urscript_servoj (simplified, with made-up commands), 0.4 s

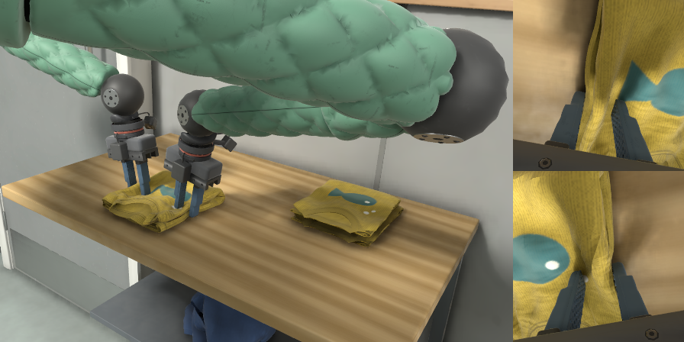R joints 73 38 -101 110 72 -65 75, 657 -51 839, 0 17 -98, 1 -98 -17, 30. L joints 79 40 -109 111 74 -59 75, 656 89 838, 0 -18 -98, 0 -98 18, 30. Torso joints 782. Base. Camera -13 -658 1283, 78 51 -37, 56 -82 5
right: servoj([1.2728, 0.6572, -1.7623, 1.9132, 1.2528, -1.1371, 1.3065])
right: rq_move(185)
left: servoj([1.3841, 0.7002, -1.9068, 1.9356, 1.2939, -1.0317, 1.3065])
left: rq_move(186)
set_torso([0.782])
set_base([0.000, 0.000, 0.0000])

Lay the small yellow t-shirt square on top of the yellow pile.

right: servoj([1.2696, 0.6519, -1.7616, 1.9104, 1.2522, -1.1355, 1.3086])
right: rq_move(198)
left: servoj([1.3826, 0.6946, -1.9045, 1.9336, 1.2946, -1.0328, 1.3094])
left: rq_move(200)
set_base([0.000, 0.000, 0.0001])
